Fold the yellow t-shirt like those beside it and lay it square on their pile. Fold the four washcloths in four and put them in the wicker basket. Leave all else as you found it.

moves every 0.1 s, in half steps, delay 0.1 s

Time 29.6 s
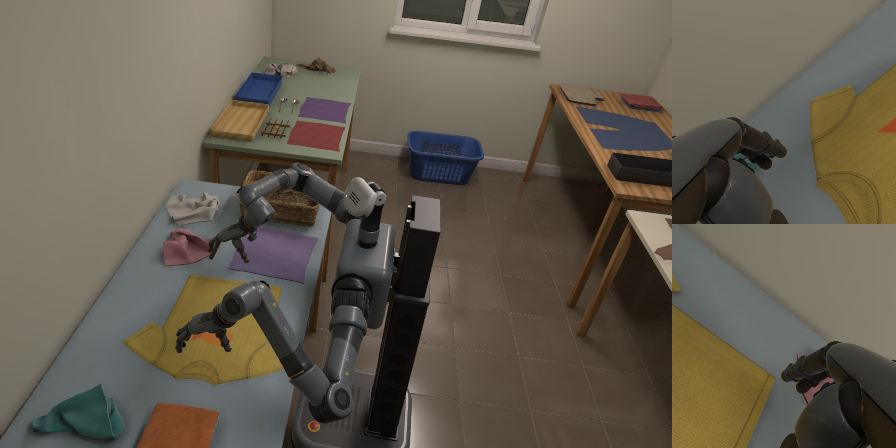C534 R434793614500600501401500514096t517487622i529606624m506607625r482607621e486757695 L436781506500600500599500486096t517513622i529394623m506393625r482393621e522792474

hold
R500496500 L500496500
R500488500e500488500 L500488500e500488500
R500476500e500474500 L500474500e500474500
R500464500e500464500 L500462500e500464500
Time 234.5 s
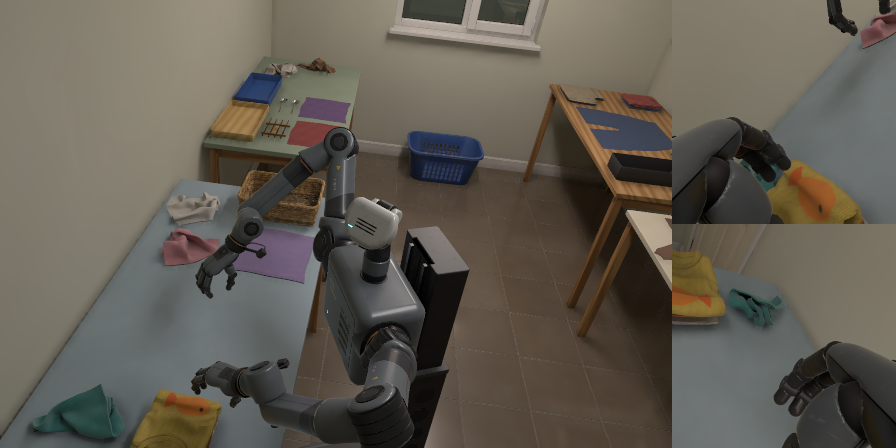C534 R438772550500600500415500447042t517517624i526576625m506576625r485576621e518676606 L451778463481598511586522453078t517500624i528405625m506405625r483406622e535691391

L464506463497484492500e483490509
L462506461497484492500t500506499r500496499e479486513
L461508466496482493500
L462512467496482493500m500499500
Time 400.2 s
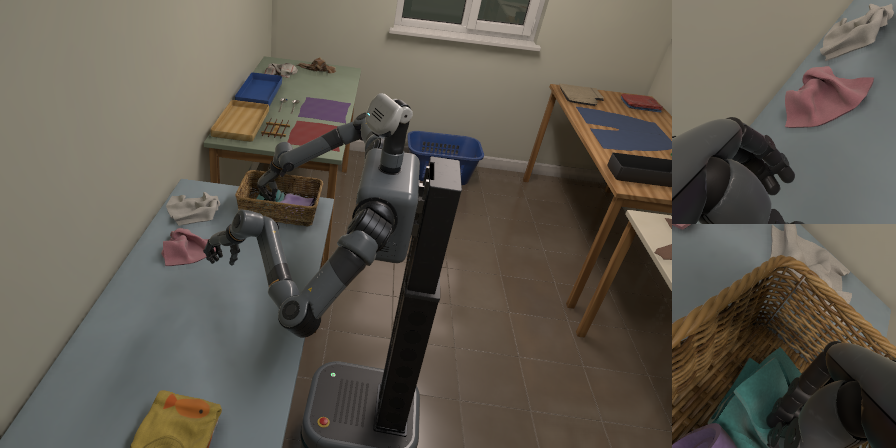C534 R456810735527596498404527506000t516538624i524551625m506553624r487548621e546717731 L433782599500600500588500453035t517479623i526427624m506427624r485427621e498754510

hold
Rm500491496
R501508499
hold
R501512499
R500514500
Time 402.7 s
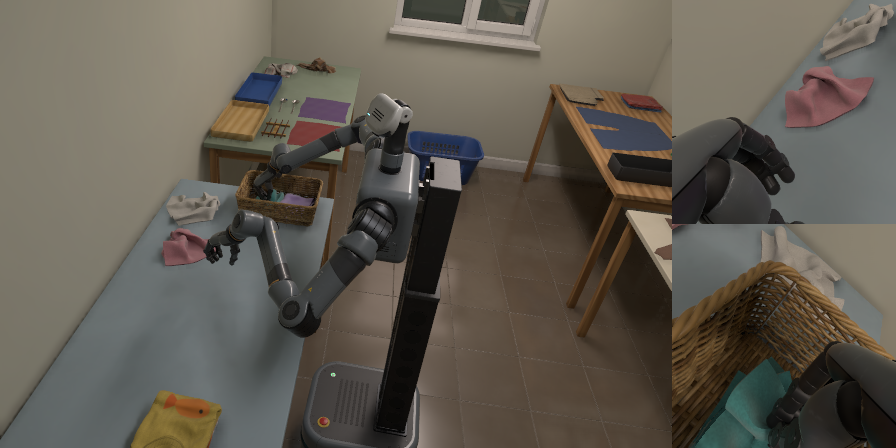C534 R450811736520598499402520508000t516538624i524551625m506553625r487547621e545720730 L433782599500600500588500453035t517479623i526427624m506427624r485427621e498754510

R486502503502504510500
R486502503500502508500
R486502503500502508500
R489504500
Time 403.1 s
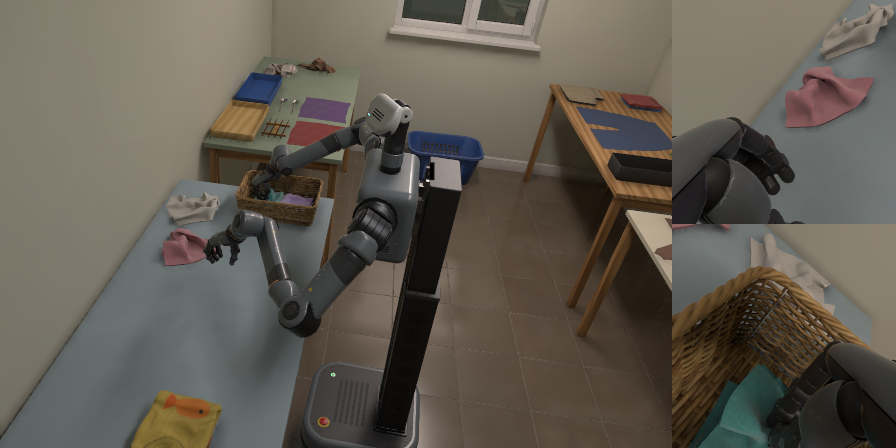C534 R447811737514599499401514510000t516538624i524551625m506553625r487547621e545721730 L433782599500600500588500453035t517479623i526427624m506427624r485427621e498754510

R493502502502500504500
R499502501500500503500
hold
hold
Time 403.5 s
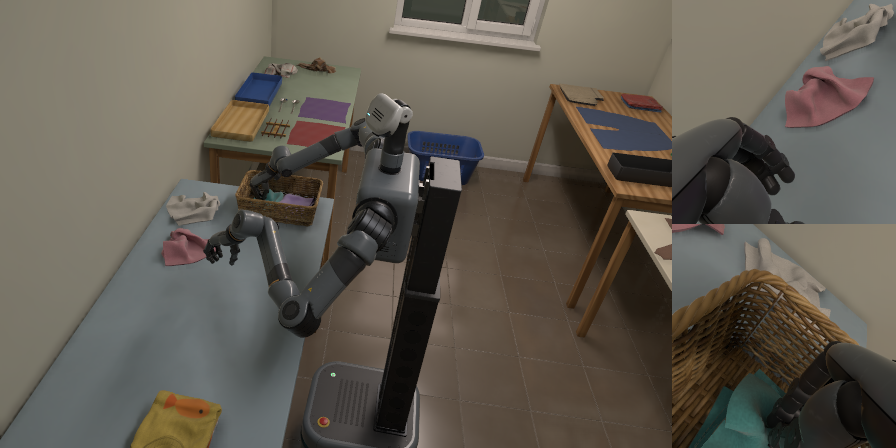C534 R446812737511599499401511510000t516539624i524551625m506553625r487547621e545722730 L433782599500600500588500453035t517479623i526427624m506427624r485427621e498754510

Rt505530486
R499502501
hold
R500494500m500490495 L500500497500502500500
R503480500501500501500 L498498493500504500500
R504468501 L498498487500504500500
R503460500500500503500 L498498484500504500500
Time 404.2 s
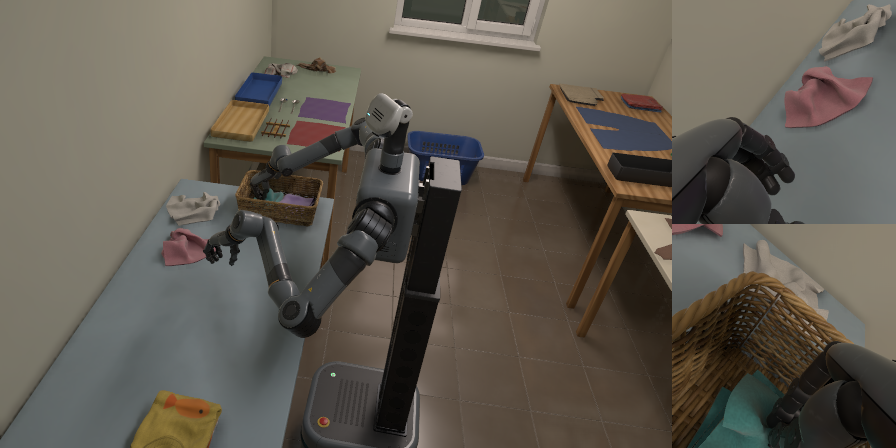C534 R446809737511599499401511511000t516539624i524551625m506553625r487547621e547719730 L432782598500600500587500451035t517479623i526427624m506427624r485427621e499753509

R504456498500500506500 L498498482500506500500
R506452500 L498498479500508500500
R506448500500500503500 L496498475500506500500
R506444500500500503500 L496496475500506500500
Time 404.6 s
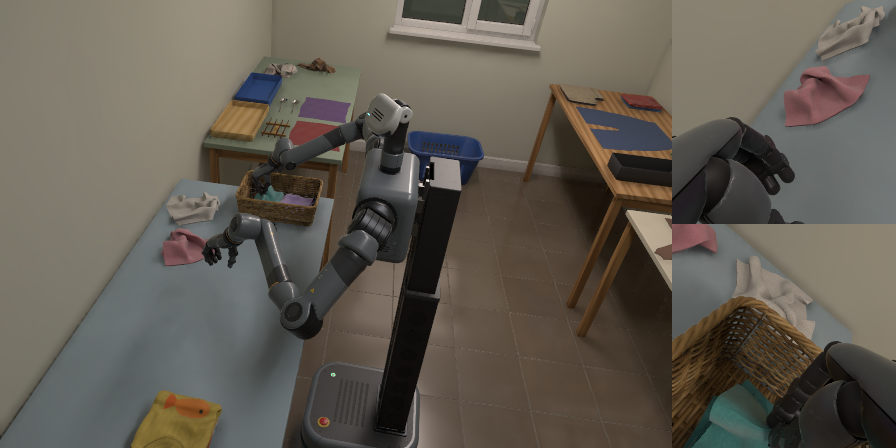C534 R447799737508600499401508511000t516539624i524551625m506553625r487547621e550712731 L432782594500600500585500447035t517479623i526427624m506427624r485427621e500751505

R507440498502500504500 L498496470500508500500
R507436498500500506500 L496494466500510500500
R507434498 L498494462500512500500
R507430498500498503500 L497494456500514500500
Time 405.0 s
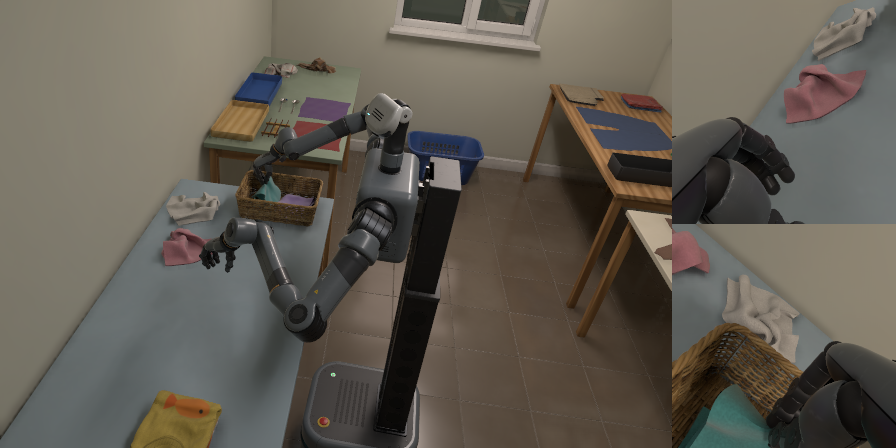C534 R448786737504600500401504511000t516539624i524551625m506553625r487547621e555702731 L431781587500600500581500442035t517479623i526427624m506427624r485427621e503748500

R508426497500496503500 L499496452500514500500
R508424497500496503500 L499494449501516499500
R507422498500498503500 L500492445500516500500
R506420497499498504500 L500492442500516500500
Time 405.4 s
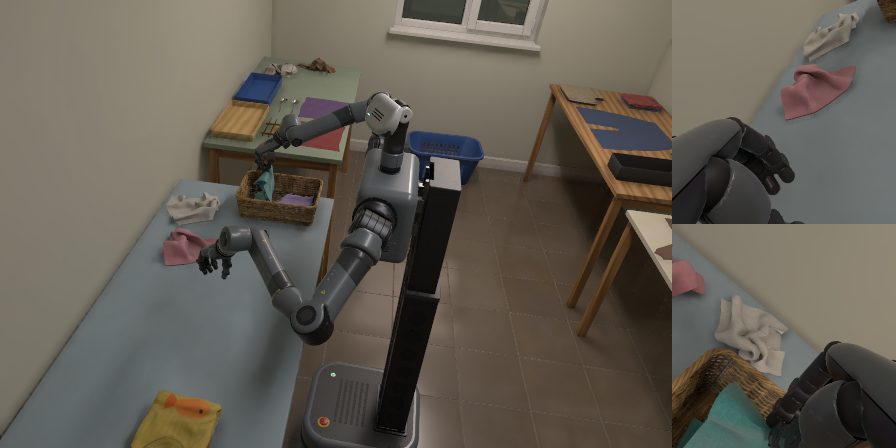C534 R450771737502600500400502509000t516539623i524551625m506553625r487547621e559691729 L431779577500600500574500433035t517479623i526427624m506427624r485427621e508741492

R503416497500494503500 L501494441500516500500
R497408494500488500500 L498494438500518500500
R494402489499484499500 L498496435500518500500
R488400483499482499500 L498496432500518500500
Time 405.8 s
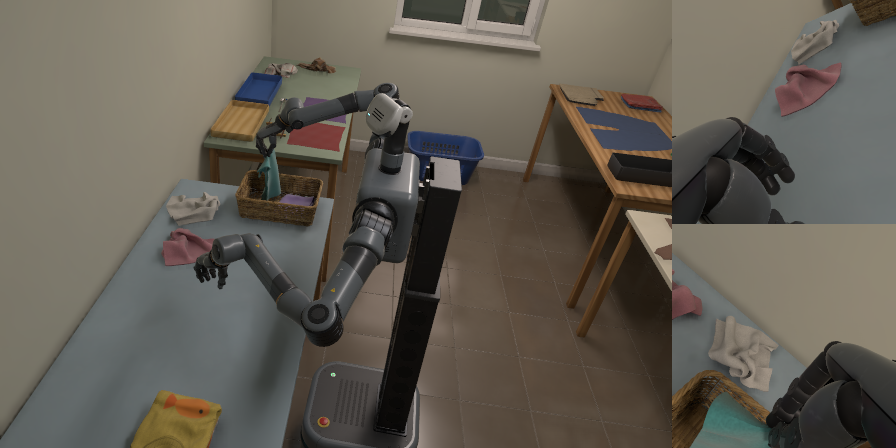C534 R450752736500600501400500503000t516539623i524551625m506553625r487547621e562683727 L431778563500600500565500424035t517479623i526427624m506427624r485427621e514733485

R487412476500482500500 L498496432500518500500
R487432473500480500500 L497496436501520499500
R486456468499476499500 L499498446500518497500e510476490
R485478458499470499500 L496500455499514499500e507480493
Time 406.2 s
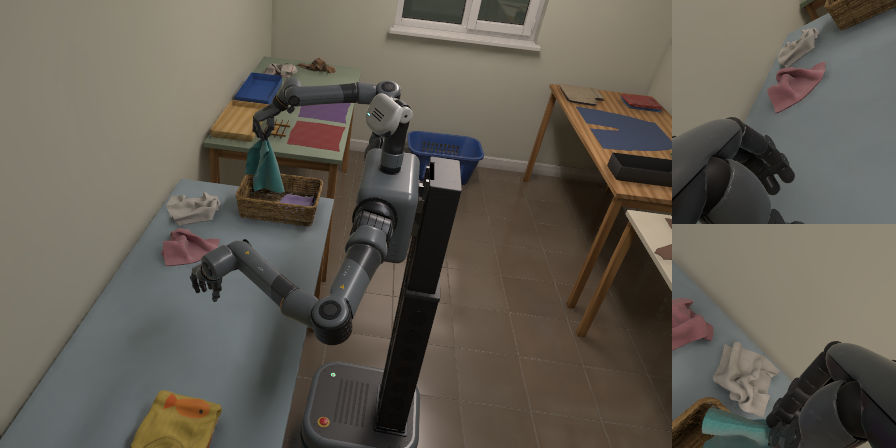C534 R447735731500600501401500488000t516539623i524551625m506553625r487547621e560684727 L430777549500600501553500415035t517479623i526427624m506427624r485427621e518727482

R484490447500466500500 L496500460500512500500
R483494434500466500500 L498502462500512500500
R481494421500464500500 L498500462500512500500
R481496413499464499500 L496500466500510500500
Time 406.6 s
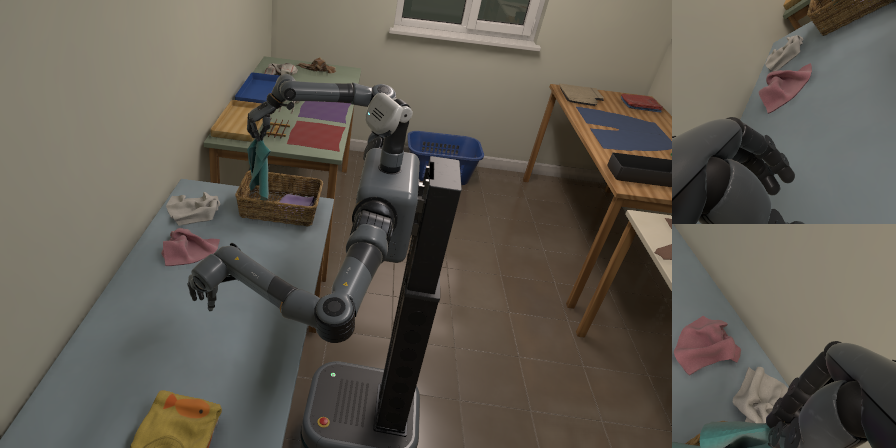C534 R444732718500600501407500464000t516539623i524551625m506553625r487547621e554690729 L430777541500600500545500411035t517479623i526427624m506427624r485427621e519725481

R480496407499464499500e452530504 L498500468500510500500
R480498407500466500500e452528501 L498502470499512499500
R483498413500466500500 L498500473499512499500
R486500415497468500500 L498498476500510500500
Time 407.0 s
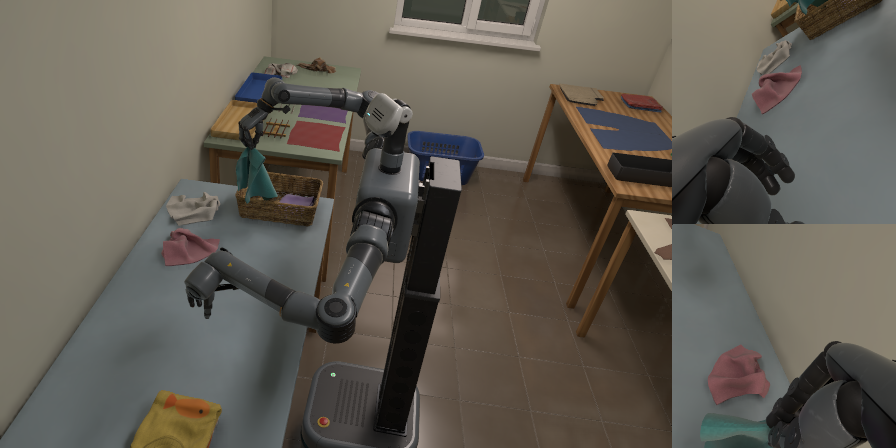C534 R440732698500600501419500441000t516539623i524551625m506553625r487547621e543697730 L429777534500600500537500407035t517479623i526427624m506427624r485427621e519726482

R488502420497470500500 L498498476500510500500
R489504424500470500500 L499500477500508500500
R488510428500472500500 L498502479500508500500
R488514428500474500500 L499504477500508500500
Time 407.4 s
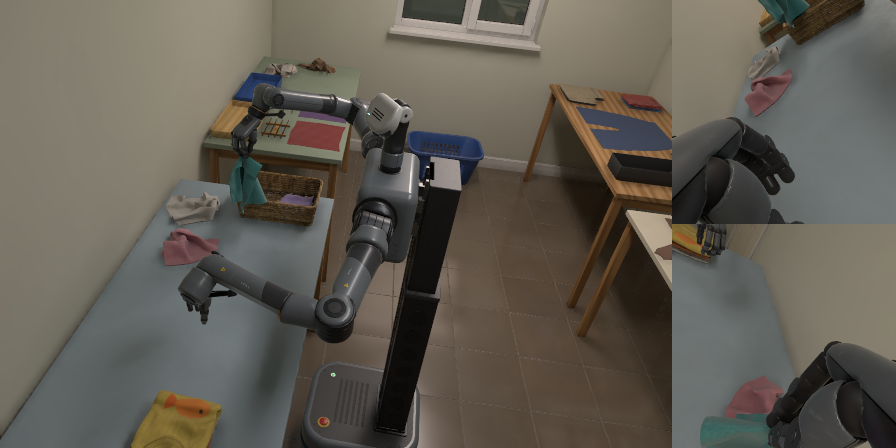C534 R437732681500600500435500424000t516540623i524551625m506552625r487547621e532704728 L429777529500600500531500405035t517479623i526427624m506427624r485427621e518726482

R490518430500474500500 L498502479500508500500
R490522432500476500500 L499502480500506500500
R490524435497476500500e456518480 L500502483500506500500
R490526438497476500500 L501504484500506500500
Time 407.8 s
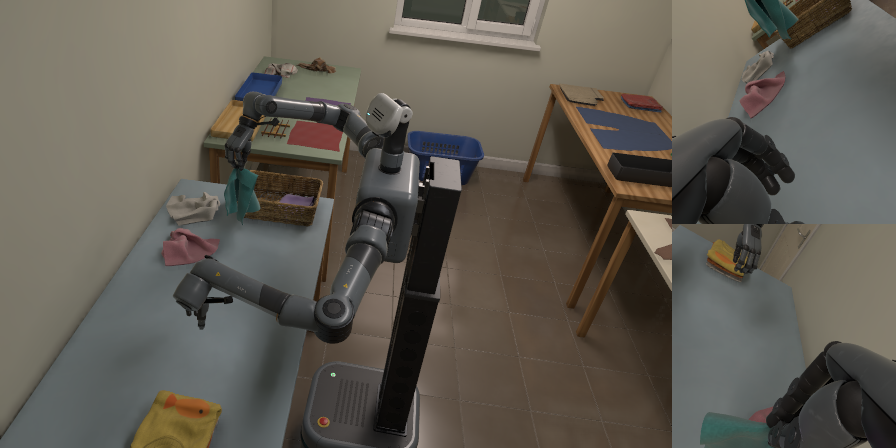C534 R435737666500600501450501413000t516540623i524551625m506552625r487547621e522709724 L429778525500600500526500403035t517479623i526427624m506427624r485427621e518727482

R491526442500478500500 L500504486500506500500
R491528445500480500500 L498504487500506500500
R493528446500482500500 L500504489500506500500
R493526449499482501500 L500502489500504500500
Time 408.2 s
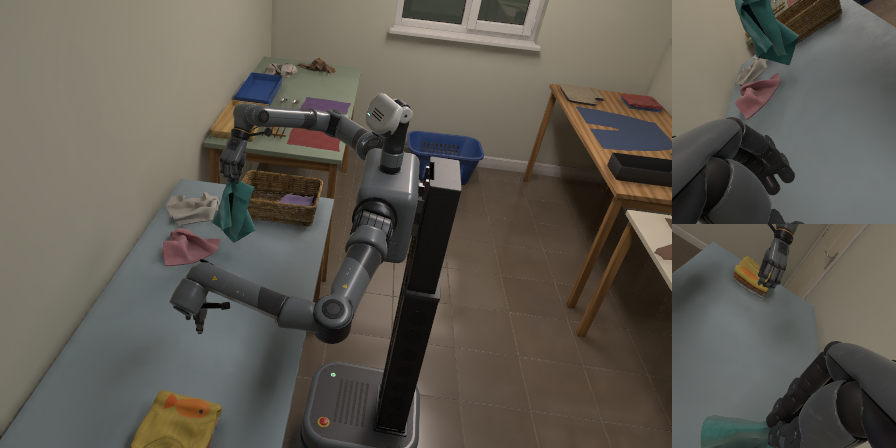C534 R433742653500600500465500406000t516540623i524551625m506552625r487547621e514713719 L428779522500600500521500402035t517479623i526427624m506427624r485427621e517727483

R493526455499484501500 L500502492499504499500
R495524459500486500500 L500502492500504500500
R495522462500486500500 L500502492500504500500
R495518465500488500500 L501502493
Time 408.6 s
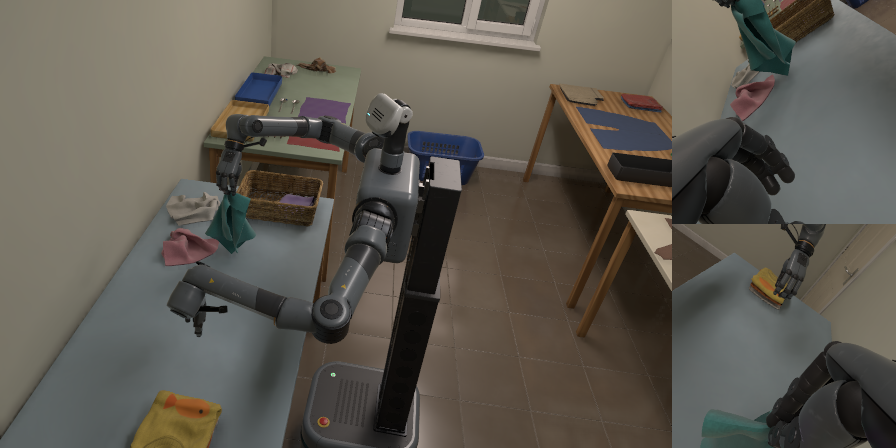C534 R431748644500600500477500403000t516540623i524551625m506552625r487547621e508717714 L428779519500600500518500402035t517479623i526427624m506427624r485427621e516728483

R496514475500490500500 L501502496499502501500
hold
hold
hold
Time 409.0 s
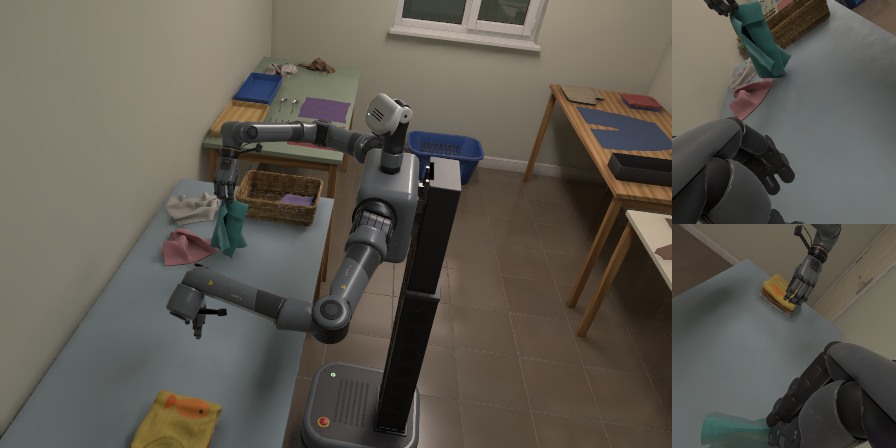C534 R431750639500600500482500402000t516540623i524551625m506552625r487547621e505718712 L428780519500600500517500401035t517479623i526427624m506427624r485427621e516728483

hold
hold
L501500501
hold
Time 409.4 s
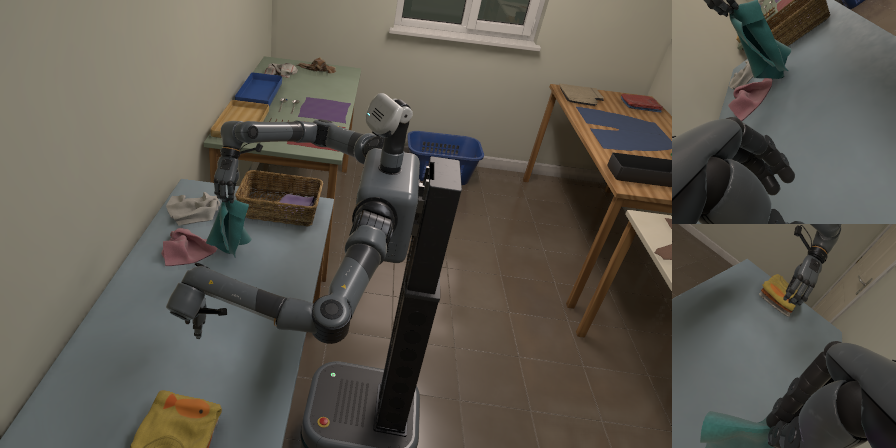C534 R431750640500600500482500402000t516540623i524551625m506552625r487547621e506718712 L428780519500600500517500401035t517479623i526427624m506427624r485427621e517728483

hold
hold
hold
hold
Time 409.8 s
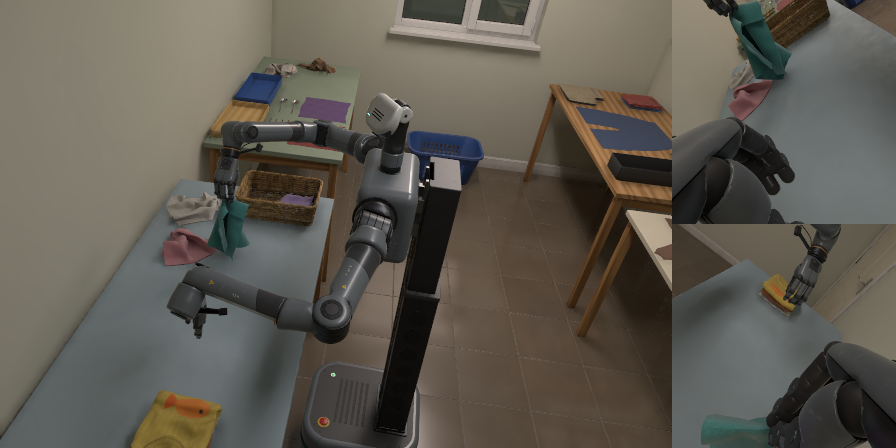C534 R431750640500600500482500402000t516540623i524551625m506552625r487547621e506718712 L429780519500600500517500401035t517479623i526427624m506427624r485427621e517728483

hold
hold
hold
hold
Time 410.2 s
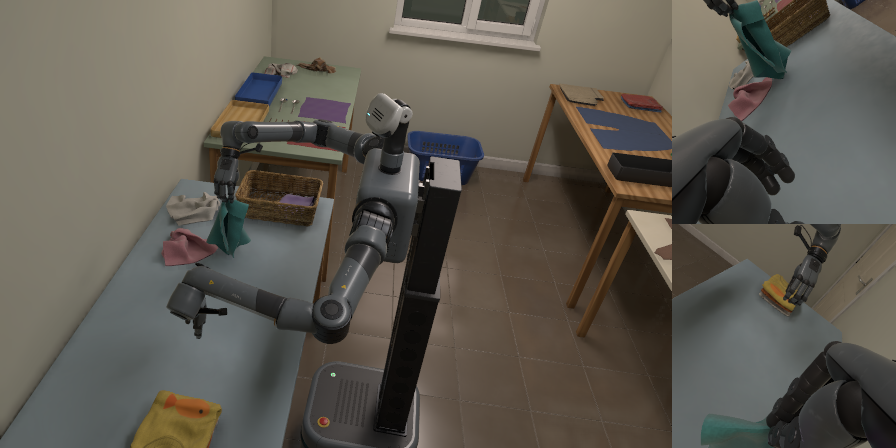C534 R431750640500600500482500402000t516540623i524551625m506552625r487547621e506718712 L429780519500600500517500401035t517479623i526427624m506427624r485427621e517728483

hold
hold
hold
hold
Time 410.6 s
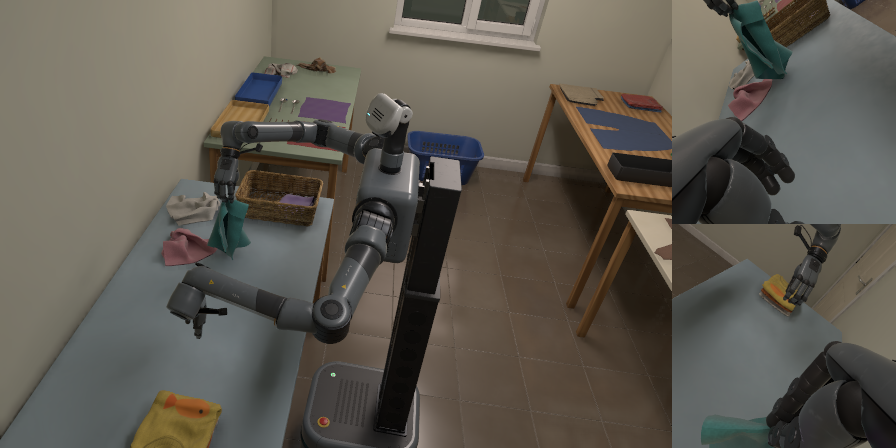C534 R431750640500600500482500402000t516540623i524551625m506552625r487547621e506718712 L429780519500600500517500401035t517479623i526427624m506427624r485427621e517728483

hold
hold
hold
hold
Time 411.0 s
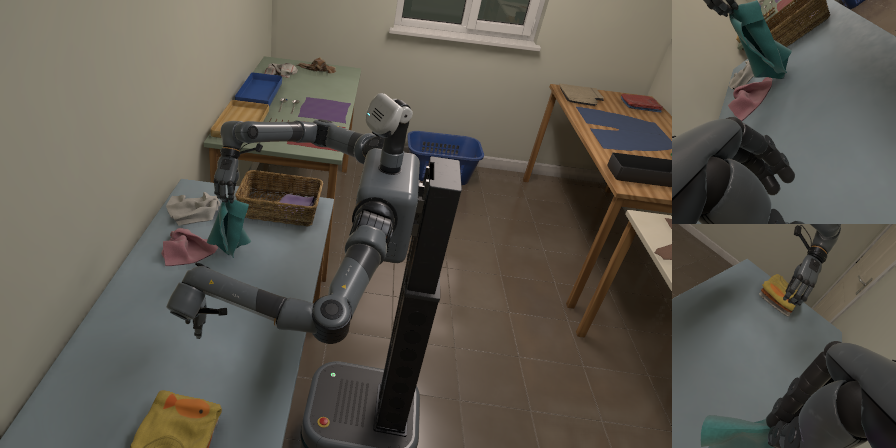C534 R431750640500600500482500402000t516540623i524551625m506552625r487547621e506718712 L429780519500600500517500401035t517479623i526427624m506427624r485427621e517728483

hold
hold
hold
hold
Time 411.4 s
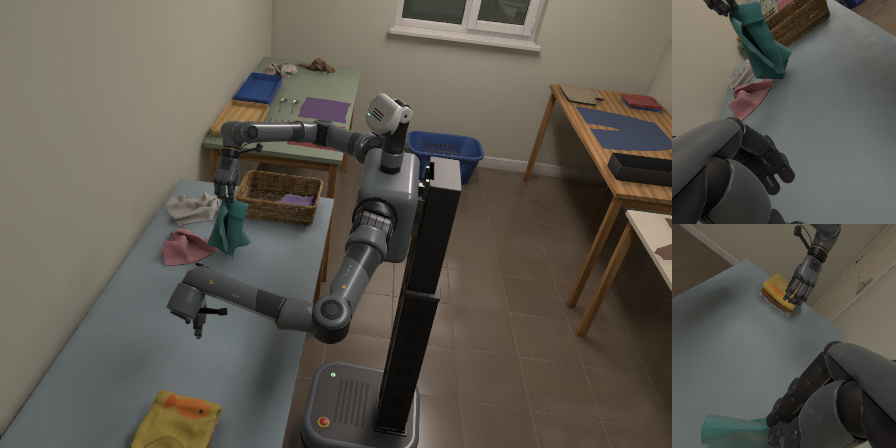C534 R431750640500600500482500402000t516540623i524551625m506552625r487547621e506718712 L429780519500600500517500401035t517479623i526427624m506427624r485427621e517728483

hold
hold
hold
hold
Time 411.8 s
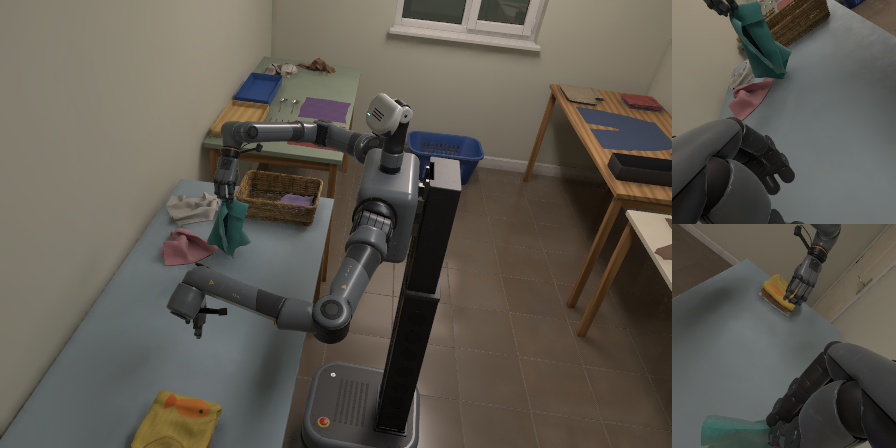C534 R431750640500600500482500402000t516540623i524551625m506552625r487547621e506718712 L429780519500600500517500401035t517479623i526427624m506427624r485427621e517728483

hold
hold
hold
hold
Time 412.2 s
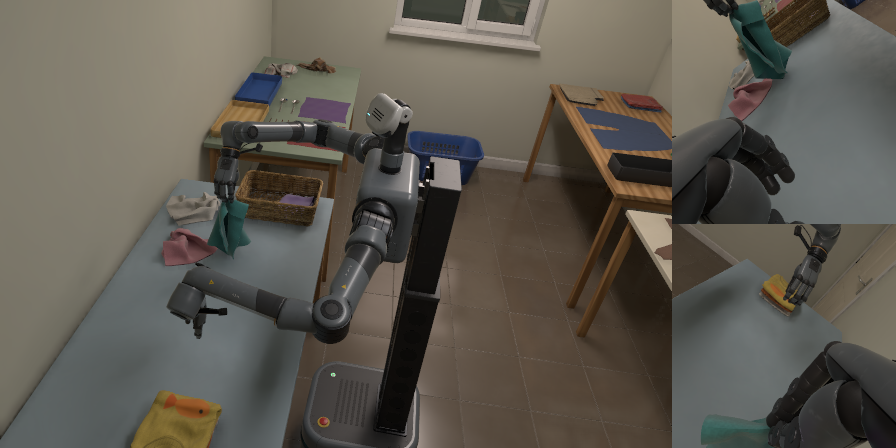C534 R431750640500600500482500402000t516540623i524551625m506552625r487547621e506718712 L429780519500600500517500401035t517479623i526427624m506427624r485427621e517728483

hold
hold
hold
hold
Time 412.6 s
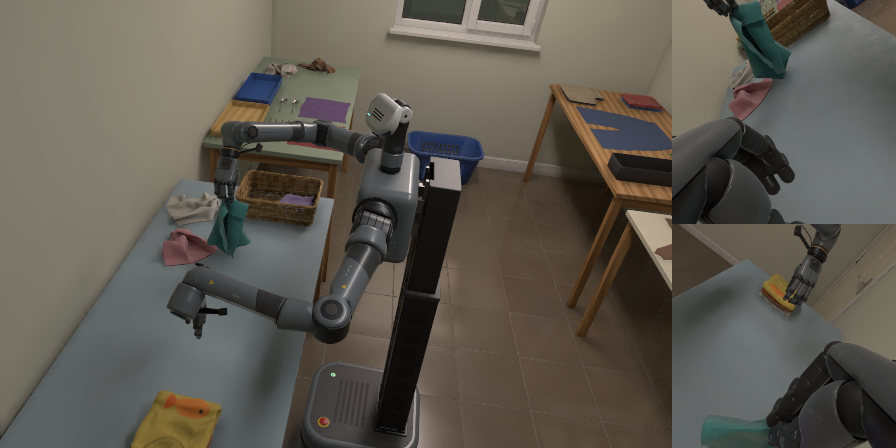C534 R431750640500600500482500402000t516540623i524551625m506552625r487547621e506718712 L429780519500600500517500401035t517479623i526427624m506427624r485427621e517728483

hold
hold
hold
hold
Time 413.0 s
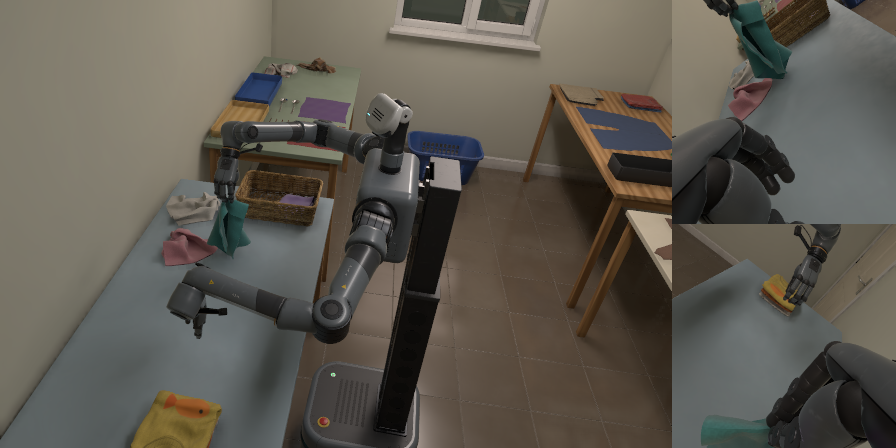C534 R431750640500600500482500402000t516540623i524551625m506552625r487547621e506718712 L429780519500600500517500401035t517479623i526427624m506427624r485427621e517728483

hold
hold
hold
R500488489
R499476477
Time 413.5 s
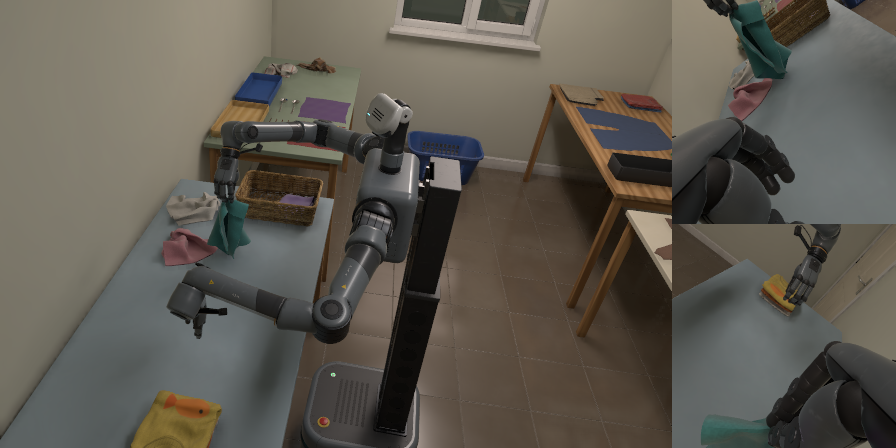C534 R431750639500600500482500402000t516540623i524551625m506552625r487547621e505718711 L429780519500600500517500401035t517479623i526427624m506427624r485427621e517728483

R501466467
R500462462e483480486
R499460455
R500460450
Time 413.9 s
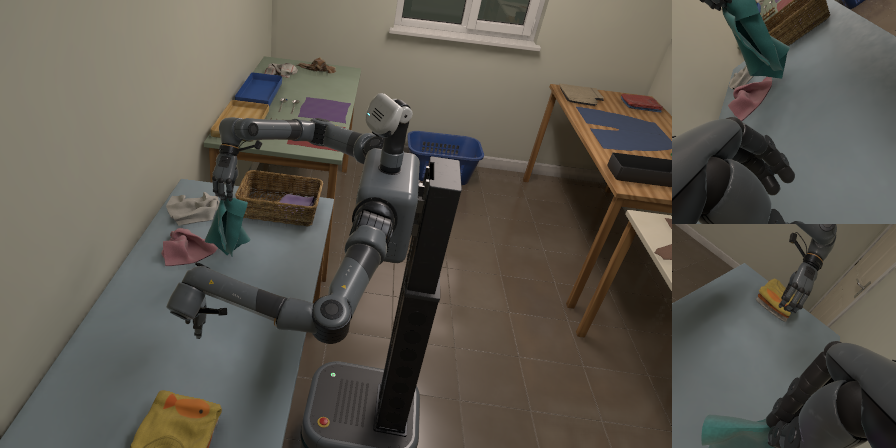C534 R431743632500600500482500402000t516540623i524551625m506552625r487547621e501714708 L429780519500600500517500401035t517479623i526427624m506427624r485427621e517728483

R500466445500500503500
R498474441
R500484436
R501490435
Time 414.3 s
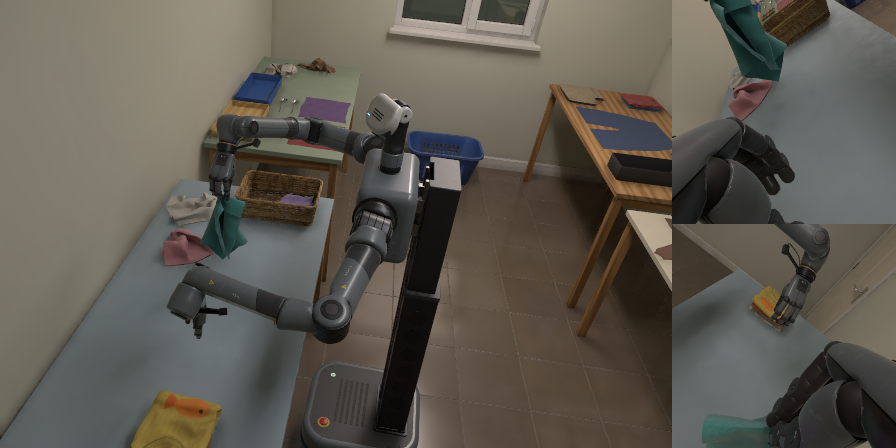C534 R431736620499600500482500402000t516540623i524551625m506552625r487547621e495712701 L429780519500600500517500401035t517479623i526427624m506427624r485427621e517728483

R501494432
R501496432
R502498433e478492462
R501496435e478490460
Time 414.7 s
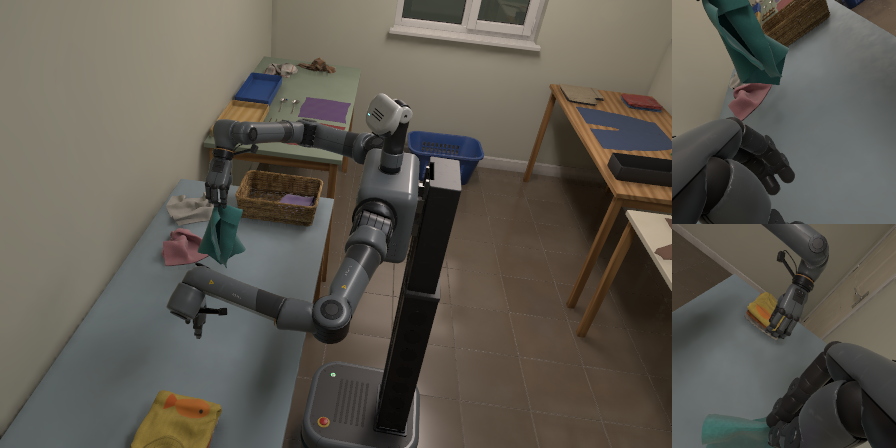C534 R431735605500600501482501402000t516540623i524551625m506552625r487547621e490711693 L429780519500600500517500401035t517479623i526427624m506427624r485427621e517728483

R501498441e481492462
R501498446e483492465
R502498455
R502498463
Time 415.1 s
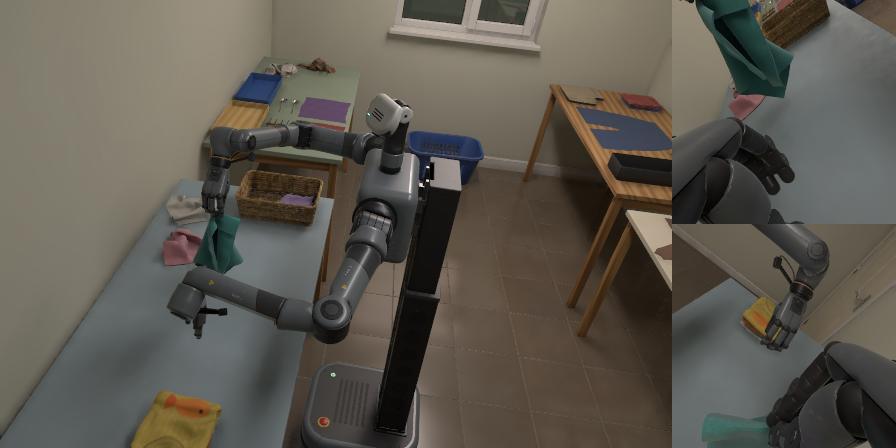C534 R431735593500600501482500402000t516540623i524551625m506552625r487547621e486709685 L429780519500600500517500401035t517479623i526427624m506427624r485427621e517728483

R501500479
hold
hold
hold
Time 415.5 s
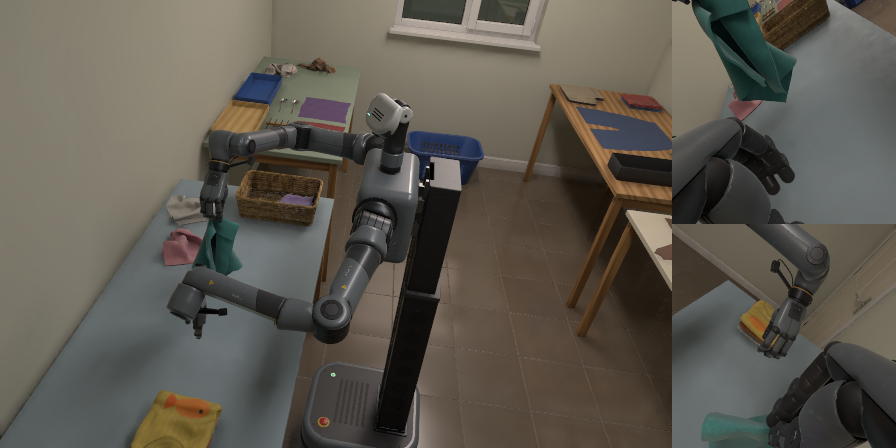C534 R431735589499600500482500402000t516540623i524551625m506552625r487547621e485709683 L429780519500600500517500401035t517479623i526427624m506427624r485427621e517728483

hold
hold
R503500500
hold
